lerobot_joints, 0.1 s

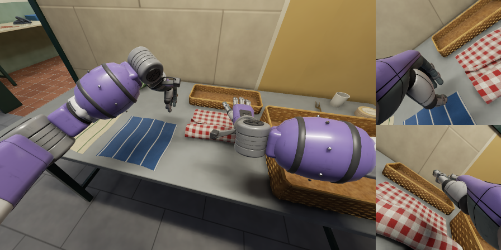R joints 109 32 -99 110 9 -76 96, 608 -48 107, 47 0 -88, 88 0 47, 28, tips 62 100 76, 26 139 101, 4 146 109, -17 138 105. L joints 87 41 -46 97 43 -84 39, 619 201 134, 0 0 -100, -100 0 0, 22, tips 15 -28 124, 21 -65 126, 4 -65 125, -12 -66 122. Torso joints 385. Base. Head 14 43. Camera 181 21 469, 71 18 -68, 25 -97 0
{"right_j1.pos": 109.2, "right_j2.pos": 32.3, "right_j3.pos": -99.5, "right_j4.pos": 110.3, "right_j5.pos": 9.4, "right_j6.pos": -76.4, "right_j7.pos": 95.8, "right_grip.pos": 29, "right_thumb_x.pos": 61.9, "right_thumb_y.pos": 99.9, "right_thumb_z.pos": 76.4, "right_index_x.pos": 26.1, "right_index_y.pos": 139.2, "right_index_z.pos": 101.3, "right_middle_x.pos": 4.2, "right_middle_y.pos": 146.3, "right_middle_z.pos": 109.0, "right_ring_x.pos": -17.1, "right_ring_y.pos": 137.9, "right_ring_z.pos": 104.6, "left_j1.pos": 87.4, "left_j2.pos": 40.7, "left_j3.pos": -46.2, "left_j4.pos": 97.2, "left_j5.pos": 43.0, "left_j6.pos": -83.8, "left_j7.pos": 39.2, "left_grip.pos": 23, "left_thumb_x.pos": 14.9, "left_thumb_y.pos": -27.9, "left_thumb_z.pos": 124.2, "left_index_x.pos": 20.9, "left_index_y.pos": -65.3, "left_index_z.pos": 125.8, "left_middle_x.pos": 4.2, "left_middle_y.pos": -65.3, "left_middle_z.pos": 125.0, "left_ring_x.pos": -12.3, "left_ring_y.pos": -66.0, "left_ring_z.pos": 121.5, "t1.pos": 384.9, "forward.pos": 0.0, "left.pos": 0.0, "turn_left.pos": 0.0, "pan.pos": 14.4, "tilt.pos": 43.1}

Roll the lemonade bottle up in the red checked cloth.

{"right_j1.pos": 109.2, "right_j2.pos": 32.3, "right_j3.pos": -99.5, "right_j4.pos": 110.3, "right_j5.pos": 9.4, "right_j6.pos": -76.4, "right_j7.pos": 95.8, "right_grip.pos": 29, "right_thumb_x.pos": 56.7, "right_thumb_y.pos": 103.7, "right_thumb_z.pos": 74.0, "right_index_x.pos": 27.1, "right_index_y.pos": 143.2, "right_index_z.pos": 96.3, "right_middle_x.pos": 4.2, "right_middle_y.pos": 153.3, "right_middle_z.pos": 102.0, "right_ring_x.pos": -18.1, "right_ring_y.pos": 144.9, "right_ring_z.pos": 97.6, "left_j1.pos": 87.3, "left_j2.pos": 40.7, "left_j3.pos": -46.2, "left_j4.pos": 97.2, "left_j5.pos": 43.0, "left_j6.pos": -83.8, "left_j7.pos": 39.2, "left_grip.pos": 24, "left_thumb_x.pos": 14.9, "left_thumb_y.pos": -27.4, "left_thumb_z.pos": 124.3, "left_index_x.pos": 20.9, "left_index_y.pos": -65.2, "left_index_z.pos": 125.8, "left_middle_x.pos": 4.2, "left_middle_y.pos": -65.9, "left_middle_z.pos": 125.8, "left_ring_x.pos": -12.3, "left_ring_y.pos": -65.4, "left_ring_z.pos": 121.5, "t1.pos": 384.9, "forward.pos": 0.1, "left.pos": -0.2, "turn_left.pos": 0.0, "pan.pos": 14.4, "tilt.pos": 43.0}
